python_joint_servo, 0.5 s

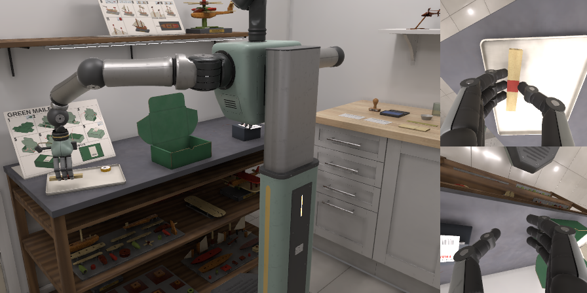R joints 109 90 -118 134 -63 1 23, 380 -305 936, 18 33 -93, -38 89 25, 46, tips 0 -33 145, 23 31 147, 0 31 147, -23 31 147. L joints 96 58 -123 64 -65 15 -109, 547 557 855, 0 0 -100, 89 -46 0, 16, tips 0 16 143, 23 -18 146, 0 -18 146, -23 -18 146. Torso joints 749. Base. Camera -913 1050 1423, 71 -64 -31, -67 -74 -1
right.servo_j([1.904, 1.568, -2.058, 2.347, -1.092, 0.016, 0.393])
right.gripper.move(0.046)
right.move_thumb(0.000, -0.033, 0.145)
right.move_index(0.023, 0.031, 0.147)
right.move_middle(0.000, 0.031, 0.147)
right.move_ring(-0.023, 0.031, 0.147)
left.servo_j([1.678, 1.007, -2.152, 1.119, -1.142, 0.255, -1.894])
left.gripper.move(0.016)
left.move_thumb(0.000, 0.016, 0.143)
left.move_index(0.023, -0.018, 0.146)
left.move_middle(0.000, -0.018, 0.146)
left.move_ring(-0.023, -0.018, 0.146)
torso.move(0.749)
base.move(0.000, 0.000, 0.000)

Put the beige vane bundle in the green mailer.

right.servo_j([1.903, 1.567, -2.059, 2.344, -1.090, 0.016, 0.392])
right.move_thumb(0.000, -0.032, 0.145)
left.servo_j([1.778, 1.050, -2.025, 1.389, -1.315, 0.142, -1.245])
left.gripper.move(0.001)
left.move_thumb(0.000, 0.011, 0.141)
left.move_index(0.023, -0.015, 0.145)
left.move_middle(0.000, -0.014, 0.145)
left.move_ring(-0.023, -0.015, 0.145)
